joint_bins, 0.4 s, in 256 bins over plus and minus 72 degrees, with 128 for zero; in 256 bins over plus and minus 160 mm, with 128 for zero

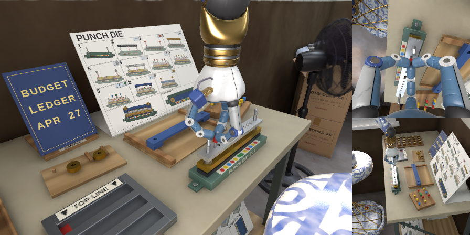R joints -43 22 -52 133 30 37 -17, 383 -18 889, 0 0 -100, 97 -25 0, 5, tips 0 -11 132, 9 5 132, -9 5 132. Torso joints 518. Base. Camera 158 301 1126, 65 -61 -44, -69 -72 -2

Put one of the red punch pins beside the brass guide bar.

131 130 132 129 132 125 125 1 128 128 128 128 128 128 128 128 128 128 128 128 128
